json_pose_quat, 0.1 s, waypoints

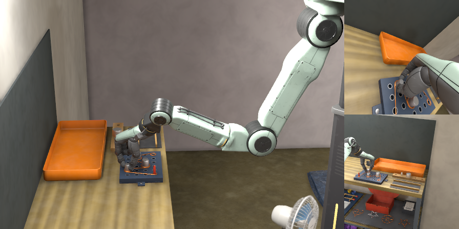R 514 427 43, 6 0 -100, 99 15 6, 4, tips 20 40 149, 21 73 150, 9 54 76, -13 51 67. Base. Camera -828 1515 915, 67 -65 -37, -70 -72 0
{"arm": {"position": [0.514, 0.427, 0.043], "rotation": [0.020, 0.653, 0.756, 0.020], "gripper": 0.004, "thumb": [0.020, 0.040, 0.149], "index": [0.021, 0.073, 0.150], "middle": [0.009, 0.054, 0.076], "ring": [-0.013, 0.051, 0.067]}, "base": [0.000, 0.000, 0.000]}

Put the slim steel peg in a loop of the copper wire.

{"arm": {"position": [0.514, 0.427, 0.045], "gripper": 0.000, "thumb": [0.019, 0.043, 0.148], "index": [0.021, 0.070, 0.149], "middle": [0.009, 0.054, 0.075], "ring": [-0.013, 0.051, 0.068]}}
